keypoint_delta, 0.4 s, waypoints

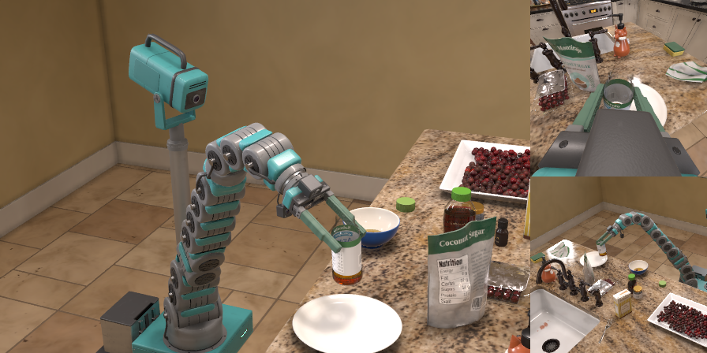R 132 674 1269, 61 46 -65, -77 13 -63, 53. Camera 1755, -1 40 92, 100 3 0

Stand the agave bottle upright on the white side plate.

R499542442492488479498470485
